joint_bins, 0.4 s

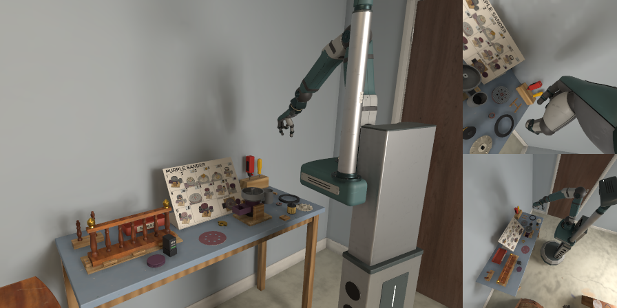R joints 4 2 130 8 -24, 521 -30 428, 8 -25 -96, 96 26 1, 24, tips 15 19 124, 15 74 126, 6 44 74. Torso joints 819. Base. Camera -699 892 684, 87 -43 -23, -45 -90 0

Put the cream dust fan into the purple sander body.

155 172 141 71 119 65 128 128 128 128 128 128 128 128 128 128 128 128 128
